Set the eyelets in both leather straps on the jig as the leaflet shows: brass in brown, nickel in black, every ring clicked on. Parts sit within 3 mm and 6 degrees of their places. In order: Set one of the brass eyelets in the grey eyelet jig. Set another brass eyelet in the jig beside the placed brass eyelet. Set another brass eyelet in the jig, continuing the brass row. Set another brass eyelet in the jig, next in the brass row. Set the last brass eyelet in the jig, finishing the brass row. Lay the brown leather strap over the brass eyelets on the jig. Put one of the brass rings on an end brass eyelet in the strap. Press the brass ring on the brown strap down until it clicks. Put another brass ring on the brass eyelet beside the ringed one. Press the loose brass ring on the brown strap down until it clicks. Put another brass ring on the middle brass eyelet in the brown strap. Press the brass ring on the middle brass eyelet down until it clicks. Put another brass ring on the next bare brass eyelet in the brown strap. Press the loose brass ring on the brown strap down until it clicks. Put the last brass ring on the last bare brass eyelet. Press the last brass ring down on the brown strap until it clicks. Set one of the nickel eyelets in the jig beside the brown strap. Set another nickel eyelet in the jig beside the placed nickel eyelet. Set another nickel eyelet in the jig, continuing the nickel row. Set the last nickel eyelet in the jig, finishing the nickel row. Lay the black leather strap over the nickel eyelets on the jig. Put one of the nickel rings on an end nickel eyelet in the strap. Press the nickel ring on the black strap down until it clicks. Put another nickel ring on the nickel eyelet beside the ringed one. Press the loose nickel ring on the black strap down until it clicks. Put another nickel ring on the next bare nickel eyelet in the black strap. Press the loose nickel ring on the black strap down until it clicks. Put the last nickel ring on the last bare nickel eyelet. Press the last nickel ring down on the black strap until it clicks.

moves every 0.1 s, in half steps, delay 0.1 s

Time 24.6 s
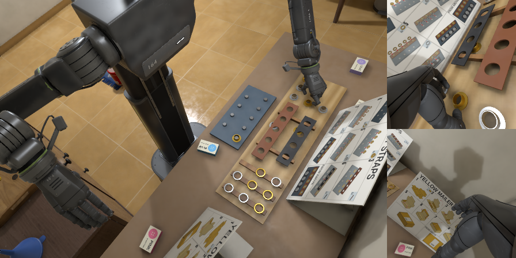C558 R422627284500600500573500432081t513490603i518589604m503590605r489590602l476588586e342615326 L573723402499600500463499593027t513488591i513434592m505464562r492467555l482467549e550622469

hold
hold
L498498501
L497498499
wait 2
L499516498499500498500
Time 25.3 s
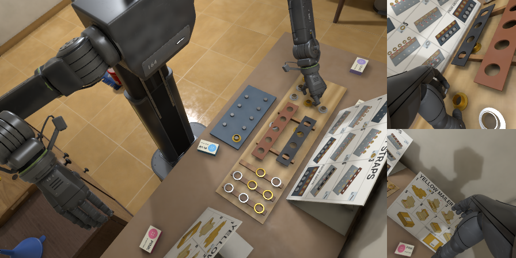C558 R422627284500600500573500432081t513490603i518589604m503590605r489590602l476588586e342615326 L573723402500600500463500593027t513488591i513434592m505464562r492467555l482467549e550622469

L499534498t501497500i501503500l501501501
L498540501t501494500i501505500
L498534501i501505500
L498522501i500505500
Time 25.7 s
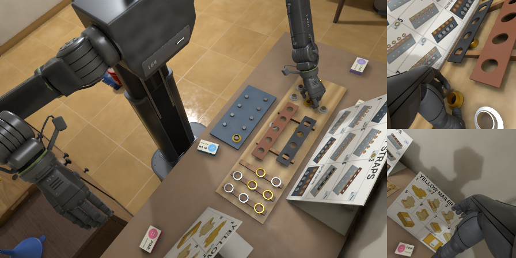C558 R422627284500600500573500432081t513490603i518589604m503590605r489590602l476588586e342615326 L573727401500600500463500593021t513485591i514437592m505464562r492467556l482467550e550626468

Li500505500
Li500505500
L499500503t501498499i501505500
Lt500500499i500501500
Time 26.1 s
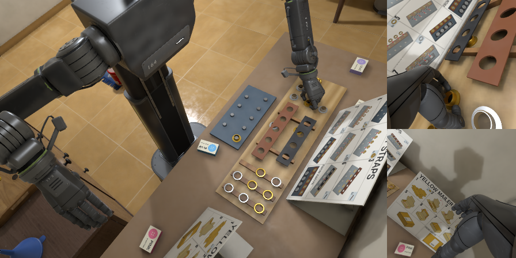C558 R422627284500600500573500432081t513490603i518589604m503590605r489590602l476588586e342615326 L573729401500600500463500593017t514483591i514441592m505464562r492467556l482467550e549628467

Lt500498499i500503499l500500499
Lt500495499i501505498m500500498r500500498l500500498
L500498504t500495499m500500497
L499492503t500494499i501507498r500500497l501500498
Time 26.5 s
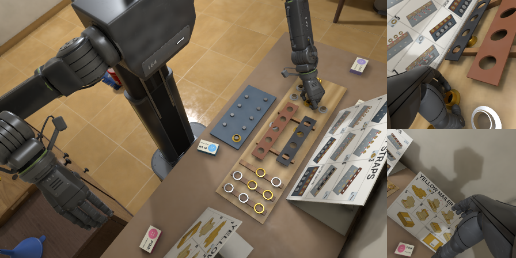C558 R422627284500600500573500432081t513490603i518589604m503590605r489590602l476588586e342615326 L573729401500600500463500593017t514482591i514441592m505464561r492467555l482467549e549628467

L499482503t500493498i501508497m500500497l501500498
L499468503m500500497r500500498
L496452501i501508497r500500498l500500498
L485432495500504500500
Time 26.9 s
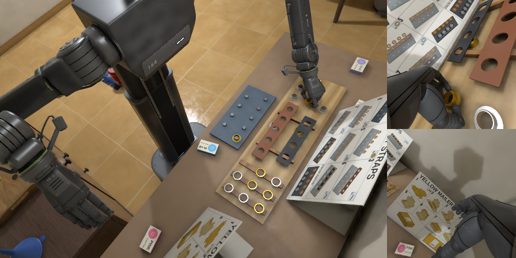C558 R422627284500600500573500432081t513490603i518589604m503590605r489590602l476588586e342615326 L573727402500600500462500593017t514482591i514441592m505464558r492467552l483467547e549626468

L465418488500508500500m500500497r500500498l500500498
L426424475500512500500
L387442462500514500500r500500498l500499498
L357466451501516502500
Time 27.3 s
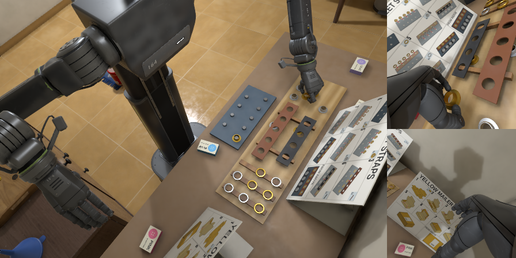C558 R422627284500600500573500432081t513490603i518589604m503590605r489590602l476588586e342615326 L568715400501600500466500594017t514482591i514441592m505464555r492467550l482467545e550617471

L345484448501516502500m500499499r500499498
L342496445498516501500
L342502445498516501500e508550452
L341506443498516501500e509558434
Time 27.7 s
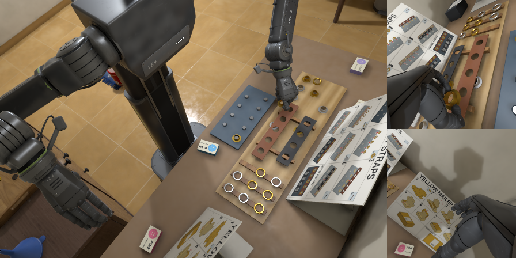C558 R422627284500600500573500432081t513490603i518589604m503590605r489590602l476588586e342615326 L541711390501600501475500597018t514482591i514441592m505463554r492466548l482466544e550620471

L345512446498516501500e508564420
L359522451498514501500
L379532458498514501500
L417540472
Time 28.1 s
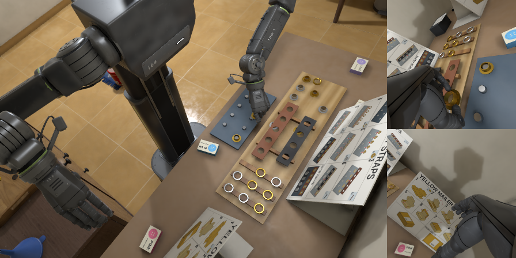C558 R422627284500600500573500432081t513490603i518589604m503590605r489590602l476588586e342615326 L516714381501600500484500599018t514482591i514441592m505463553r492466548l482466544e551630459

L449546485500508500500
L477534496
hold
L496506501
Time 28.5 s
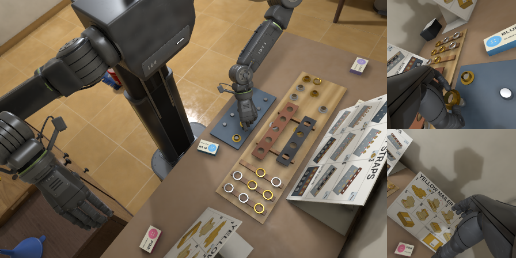C558 R422627284500600500573500432081t513490603i518589604m503590605r489590602l476588586e342615326 L508720378501600500488500599018t514482591i514441592m505463553r492466548l482466544e549639451

hold
hold
hold
L501510502
L501522502
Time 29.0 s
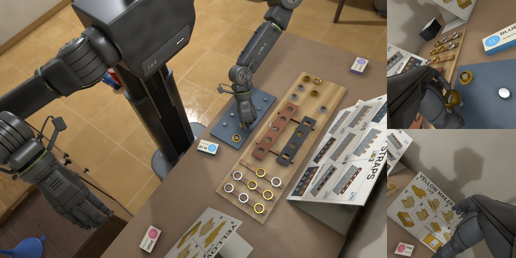C558 R422627284500600500573500432081t513490603i518589604m503590605r489590602l476588586e342615326 L507721378501600500488500599018t514482591i514441592m505463553r492466548l482466544e548640451

L499530503
L498530501
L499524503e495510491
L501518502t500494498i501506498m500500499r500499499l500499500
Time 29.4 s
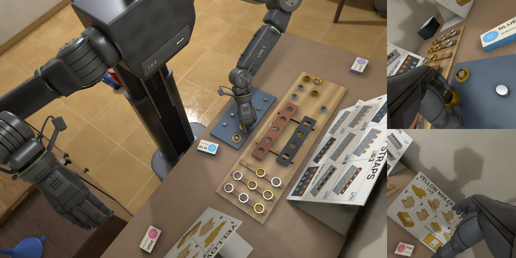C558 R422627284500600500573500432081t513490603i518589604m503590605r489590602l476588586e342615326 L507724378501600500488500599018t514482591i514441592m505463553r492466548l482466544e547642450

Lt500498499i500502499m500500499r500499500
L499506503t500501500i500499500m500500501r500501500l500501500
Lt500502500m500500501r500501500l500501500
Lt500503500i500498500
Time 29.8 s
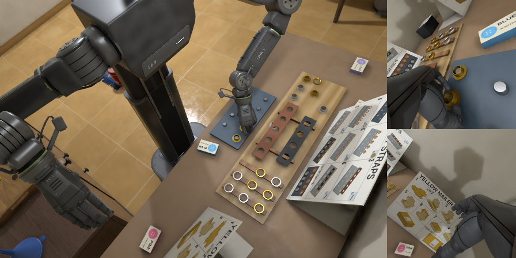C558 R422627284500600500573500432081t513490603i518589604m503590605r489590602l476588586e342615326 L507727378501600500488500599018t514482591i514441592m505463553r492466548l482466543e547643449

Lt499505500i499494500m500501502r500500502l500500501
Li499493500m500500505r500499504l500500503
Lm500500505
Li500498500m500500505r500500503l501501504
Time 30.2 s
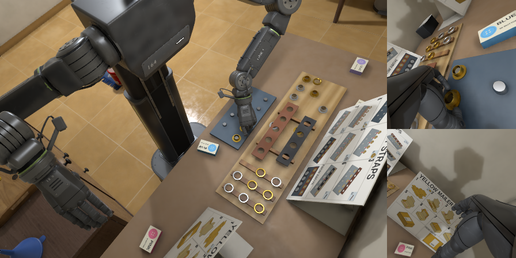C558 R422627284500600500573500432081t513490603i518589604m503590605r489590602l476588586e342615326 L507728378501600500488500599023t513486591i513437592m505463555r492467549l482467544e547643449

Lm500500504r500501503
Ll500500503
Lm500500502l500500502
Lr500500501
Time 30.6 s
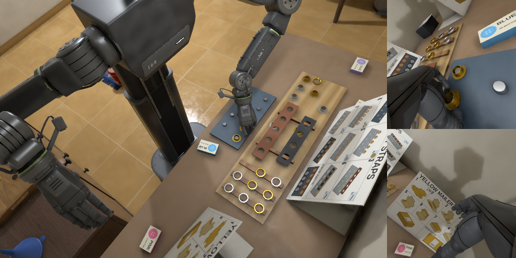C558 R422627284500600500573500432081t513490603i518589604m503590605r489590602l476588586e342615326 L507728378501600500488500599027t513488591i513434592m505463561r492467554l482467549e547643449

hold
Lr500499501
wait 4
L501500502
hold
hold
L499484503
L501464504500498500500
L511436507500486500500
